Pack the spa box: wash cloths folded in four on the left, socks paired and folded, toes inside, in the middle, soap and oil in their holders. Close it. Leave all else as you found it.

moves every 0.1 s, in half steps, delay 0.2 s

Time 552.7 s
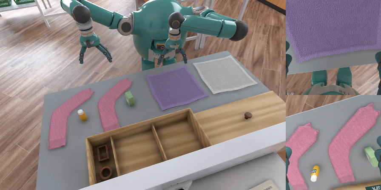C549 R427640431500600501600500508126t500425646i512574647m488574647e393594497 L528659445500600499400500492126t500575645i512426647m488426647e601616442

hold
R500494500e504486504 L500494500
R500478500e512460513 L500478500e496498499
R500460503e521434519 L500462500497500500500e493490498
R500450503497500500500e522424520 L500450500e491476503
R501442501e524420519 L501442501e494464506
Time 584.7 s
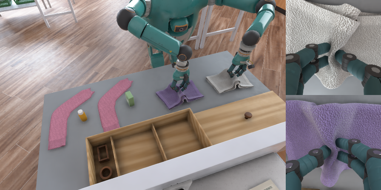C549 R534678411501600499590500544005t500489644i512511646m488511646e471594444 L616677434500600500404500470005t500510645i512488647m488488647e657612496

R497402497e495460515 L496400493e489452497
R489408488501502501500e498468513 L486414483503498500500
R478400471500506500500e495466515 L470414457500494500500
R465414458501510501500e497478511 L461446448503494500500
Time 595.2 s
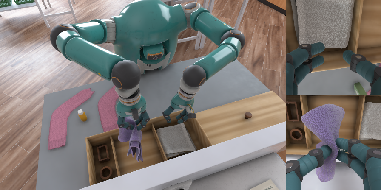C549 R482635328499600500594501534005t500489644i512511646m488511646e428579378 L523657354483598494403482484027t500523645i512479646m488478647e589606410

R570564521500502497500e543518487 L549492617500540489500e571480548
R572562523e547518488 L550492615502540487500
R572560523500500497500e547524488 L550490615502538487500
R569564520502500493500e541530488 L547492613503536489500
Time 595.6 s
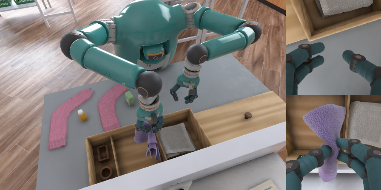C549 R497649332500600500594500534005t500489644i512511646m488511646e438584375 L534655379491600496401492513027t500523645i512479646m488478647e604602421

R568564518503500486500t500508497 L543492603504534490500
R562568518505500482500 L534496581504528493500
R561562517506500477500 L522496554503520494500
R559556518506500477500m500492497 L509500527
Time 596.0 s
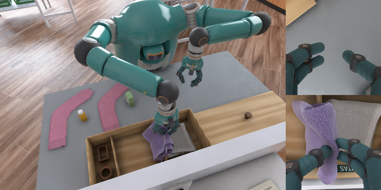C549 R512663337507600502594493534005t500489644i512511646m488511646e445592372 L544653403499600498407499537027t500523645i512479646m488478647e615599431

R555546517506500477500e513534493 L503500509
R553536515506500480500
R549528514505500482500
R544522514505500485500m500491497
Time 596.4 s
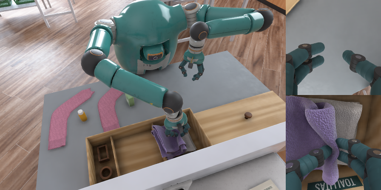C549 R525675341522597507591477533004t500489644i512511646m488511646e448600371 L546653408500600499410501543027t500523645i512479646m488478647e616598432

R535516511503500486500
R521510507
Ri500492497
hold
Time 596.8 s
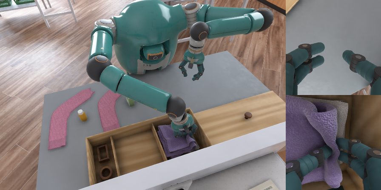C549 R534679344533594509588466532004t500490644i512511646m488512647e450605370 L546653408500600500410500543027t500523645i512479646m488478647e616599432

hold
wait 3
R500498500t500506498i500493498m500492497 L500498497t500498500i500501500m500501500
Rt500499500i500500499m500499498 Lt500495499i500503500m500504499
R500496500501500499500t500491501i500507500m500507499 L500498500501500501500t500498500i500501500m500502500
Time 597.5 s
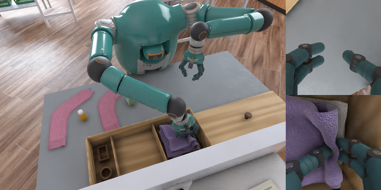C549 R534679344533594509588466532004t500490644i512511646m488512647e450605370 L546653408500600500410500543027t500523645i512479646m488478647e616599432

R500492500t500488502i500510500m500510500 Lt500495498i500504499m500505499
R496480499500500503500t500488501i500510500m500510500 Lt500501500i500500501m500500501
R493462498500498506500t500490501i500506500m500506500
R493436498498498510500i500502500m500502500e510456507 Lt500502501m500499500
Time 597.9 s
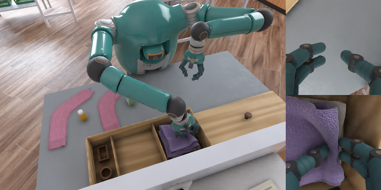C549 R534677344533594510588466532019t500482645i512518647m488518646e450604370 L546652408500600500410500543020t500519644i512481646m488482646e616599432

R494418503494500517500t500499500e518440513
R502416520491500528500t500502500e541430522
R511426537488500537500t500503500 L500500500i500500499
R513448540489500535500
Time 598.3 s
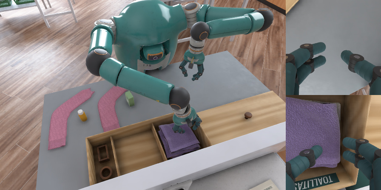C549 R533663344523597507591476533030t500475645i512522647m488522647e454592373 L545652408500600500410500543023t500520645i512480647m488481646e616598432

R512468533492500527500
R505488517497500514500
hold
hold
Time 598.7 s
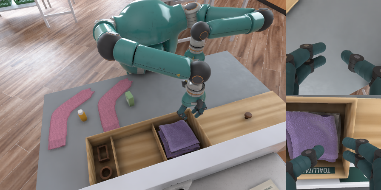C549 R535653352501600500594499535027t500477645i512522647m488522647e465585378 L546652408500600500410500543022t500520645i512480646m488481646e616599432

hold
hold
B499498500
B497495500
B495491500
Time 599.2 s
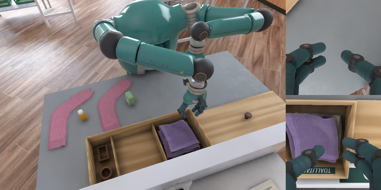C549 R535653352500600501594499535027t500477645i512522647m488522647e465585378 L545652408500600500410500543022t500520645i512480646m488481646e615599432

B493486500
B490483500
B488479501
B487476501
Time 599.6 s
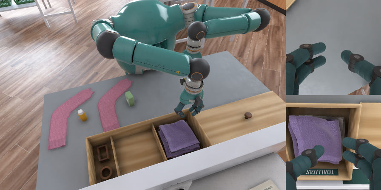C549 R530653353500600501594499535027t500477645i512522647m488522647e459585379 L541652409499600500410499543023t500520645i512480646m488481646e609599434

B486473500
R500500500 B484471500
R500500500 B483469501
B482466501
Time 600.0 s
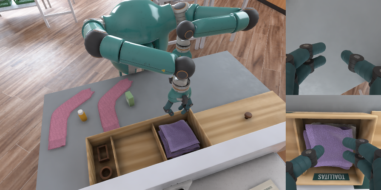C549 R518653355500600501594499535027t500477645i512522647m488522647e446585382 L528652411499600500410499543023t500520645i512480646m488481646e597599437

B481464500
B480463500
B479463501
B479462501
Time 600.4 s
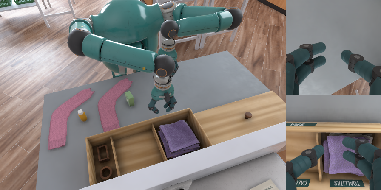C549 R501653359501600501594499535027t500477645i512522647m488522647e429585386 L512652415500600500410500543023t500520645i512480646m488481646e580599440

B479462501
B479462500
B480463500
B481464501
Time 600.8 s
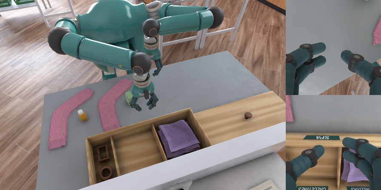C549 R483653363501600501594499535027t500477645i512522647m488522647e411585390 L493652419500600500409500543023t500520645i512480646m488481646e561599445

B481465501
B482467500
B483469500
B485472501
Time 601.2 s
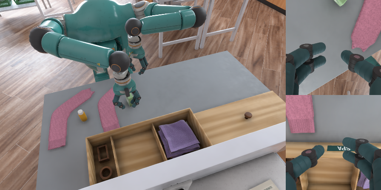C549 R466653367501600501594499535027t500477645i512522647m488522647e394585393 L476652423500600500409500542023t500520645i512480646m488481646e544599449

B486475501
B488478500
B490481500
B492485500
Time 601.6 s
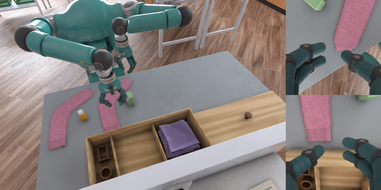C549 R453653370501600501594499535027t500477645i512522647m488522647e381585396 L463652426500600500409500542022t500520645i512480646m488481646e532599451

B494488500
B496492500
hold
hold
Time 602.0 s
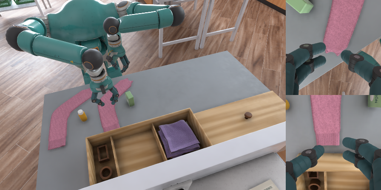C549 R446653371501600501594499535027t500477645i512522647m488522647e375585397 L456652427500600500409500542022t500520645i512480646m488481646e526599453

hold
hold
hold
hold
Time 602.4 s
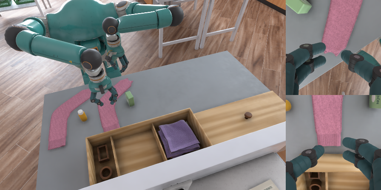C549 R446653371501600501594499535027t500477645i512522647m488522647e375585397 L456652427500600500409500542022t500520645i512480646m488481646e526599453

hold
R501504499t500501500i500499500m500499500 L501504501t500501500m500499500
R506518494t500502500i500498500m500498500 L507518504
R510540487t500506498i500496499m500496499 L515538510500502500500
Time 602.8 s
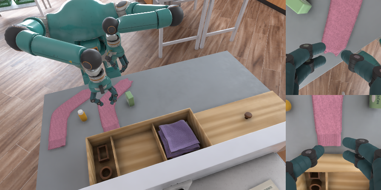C549 R445653371501600501594499535027t500477645i512522647m488522647e375585397 L456652427500600500409500542023t500520645i512480646m488481646e526599453

R519566479499502501500t500502500i500499500m500499500 L525566517
R526586472499504501500t500499500 L531588523501504501500
R526596469e548564504 L532594525
R523592472499502501500 L529590522499504501500
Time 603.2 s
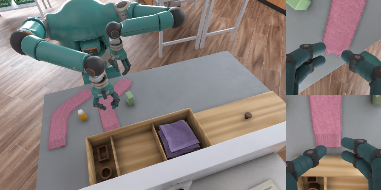C549 R447661369500600500594500535021t500481645i512519646m488520646e379591396 L459661430500600500410500543024t500521645i512480646m488480646e529603455

R516578482 L521578516
R509566492 L511566509e508528511
R501552496 L503552503500500500500
R499542499 L500540500
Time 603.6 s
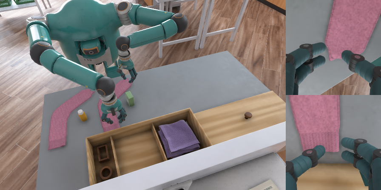C549 R453682363499600500594501533024t500479645i512520646m488520646e389607398 L465682434499600500411499546024t500521645i512480646m488480646e534615462

R500524500 L500524500
hold
Rt500500501
hold
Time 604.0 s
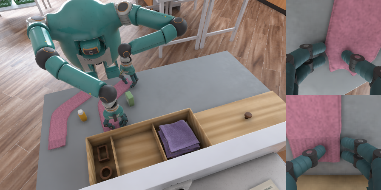C549 R452689363499600499594501533024t500479645i512520646m488520646e390611398 L465689435499600500411499546023t500521645i512480646m488480646e534618462

R500504500t500503501i500496500m500496500 Lt500496499i500503499m500503499
R499506499t500504500 L499504501t500488496i500510497m500510497
R496506499t500505500i500495500m500495500 L496504501t500479491i500516494m500516494
R496506499t500505500i500495500m500495500 L496502501t500479491i500517494m500517494
R496506499i500495500m500495500 L496500501t500485493i500513495m500513495
